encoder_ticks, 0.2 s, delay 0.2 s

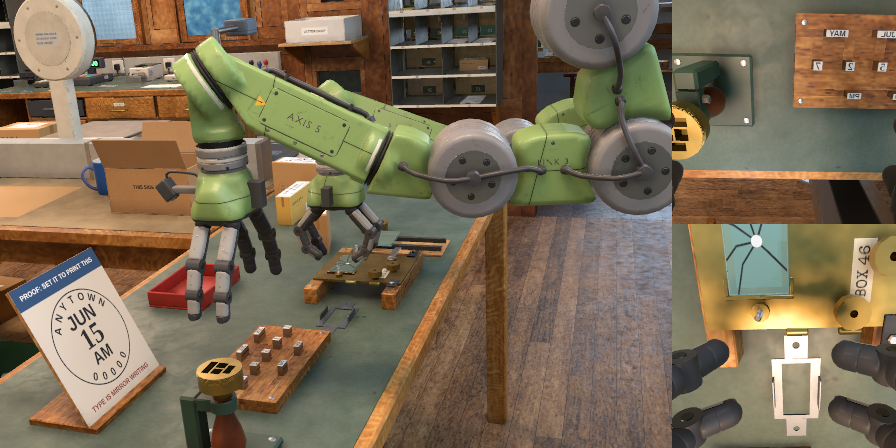R joints -14 -12 65 59 120 148 -46, 487 -93 84, 0 0 -100, -100 -1 0, 57, tips 18 -39 141, 18 34 134, -18 34 134, -18 -33 133. L joints 12 -16 94 41 75 -165 153, 483 285 185, 0 0 -100, 0 -100 0, 126, tips 18 74 147, 18 -74 147, -18 -74 147, -18 74 147. Torso joints 801. Base. Camera 54 1066 535, 34 -89 -30, -94 -33 -7
1884,1913,2793,2721,3414,3728,1526,57,18,-39,141,18,34,134,-18,34,134,-18,-33,133,2187,1862,3116,2513,2902,172,3787,126,18,74,147,18,-74,147,-18,-74,147,-18,74,147,801,0,0,2048

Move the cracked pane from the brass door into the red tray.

1951,1909,2799,2712,3423,3714,1470,49,18,-33,134,18,31,131,-18,31,131,-18,-31,131,2187,1862,3116,2513,2902,172,3787,126,18,74,147,18,-74,147,-18,-74,147,-18,74,147,801,0,0,2048
